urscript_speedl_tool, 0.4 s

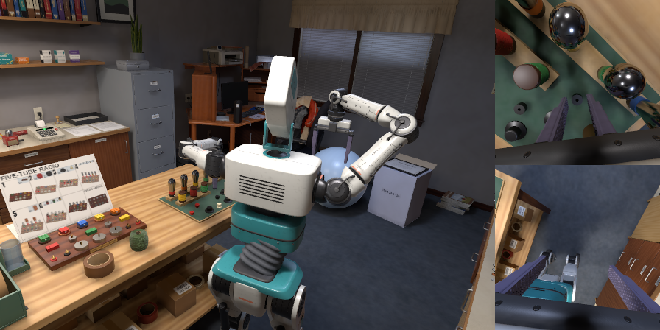R 379 478 1330, 0 100 0, 91 0 -41, 128. L -150 844 1768, 0 100 0, -19 0 98, 39. Base. Camera 884, 2 37 93, 100 -5 0

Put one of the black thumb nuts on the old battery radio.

speedl(in_tool([0.000, 0.000, 0.000, 0.00, 0.00, 0.00]), a=5) # right
rq_move(0) # right
speedl(in_tool([0.000, 0.000, 0.032, 0.00, 0.00, 0.00]), a=5) # left
rq_move(177) # left
set_base([0.000, 0.000, 0.000])
